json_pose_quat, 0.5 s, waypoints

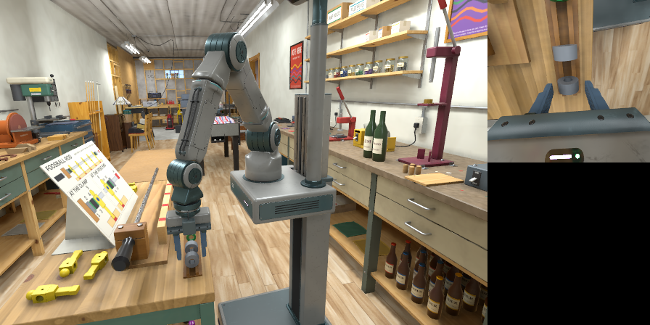R 378 313 39, 0 0 -100, -100 7 0, 54. Base. Camera 408 988 457, -25 -93 -25, -96 27 -3
{"arm": {"position": [0.378, 0.313, 0.039], "rotation": [0.000, 0.683, -0.730, 0.000], "gripper": 0.054}, "base": [0.000, 0.000, 0.000]}

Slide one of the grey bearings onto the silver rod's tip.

{"arm": {"position": [0.379, 0.313, 0.025], "rotation": [-0.001, 0.683, -0.730, 0.000], "gripper": 0.014}}
